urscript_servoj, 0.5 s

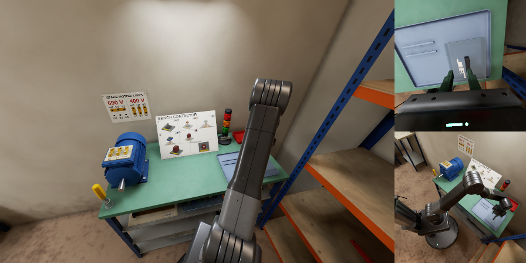R joints 2 50 72 0 59 -32, 634 -89 123, -1 0 -100, 50 -87 0, 32. Torso joints 482. Base. Camera -86 33 739, 75 31 -59, 38 -93 0
servoj([0.0414, 0.8679, 1.2533, 0.0016, 1.0245, -0.5672])
rq_move(180)
set_torso([0.482])
set_base([0.000, 0.000, 0.0000])

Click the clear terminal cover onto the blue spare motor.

servoj([0.0777, 0.9362, 1.2097, 0.0008, 0.9943, -0.6774])
set_base([0.000, 0.000, -0.0001])
